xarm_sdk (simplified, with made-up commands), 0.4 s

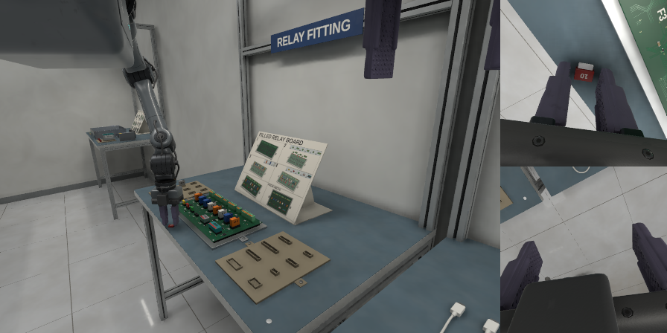R 329 -360 462, 0 0 -100, 0 -100 0, 94. L 118 361 17, 0 0 -100, 90 -43 0, 28. Base. Camera 115 -525 443, 31 91 -28, 94 -34 -4
right.set_servo_cartesian([329.3, -359.6, 462.0, -180.0, 0.0, 0.0])
right.set_gripper_position(850)
left.set_servo_cartesian([118.0, 360.6, 16.8, -179.8, 0.2, 64.4])
left.set_gripper_position(252)
base.move(0.0, 0.0, 0.0)

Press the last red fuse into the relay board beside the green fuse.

left.set_servo_cartesian([118.0, 359.7, 7.3, -179.9, 0.0, 64.4])
left.set_gripper_position(0)
base.move(0.1, -0.1, 0.0)
